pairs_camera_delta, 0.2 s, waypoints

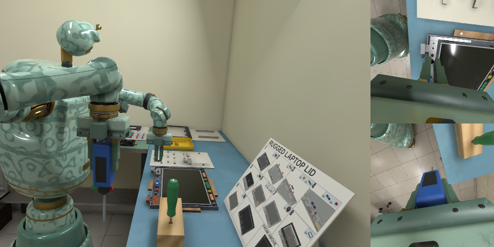R -197 101 606, -7 98 21, 100 7 -3, 42. L -124 163 1156, -7 97 21, 100 8 -4, 8. Base. Camera 488, 7 -97 -21

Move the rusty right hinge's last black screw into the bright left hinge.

R: position x=+0 y=-1 z=+0 grip=-10 | L: position x=-3 y=+19 z=+17 rotation rx=+0.4 ry=-5.9 rz=-1.2 grip=-1 | base forward=+0 left=+0 turn_left=+0.0
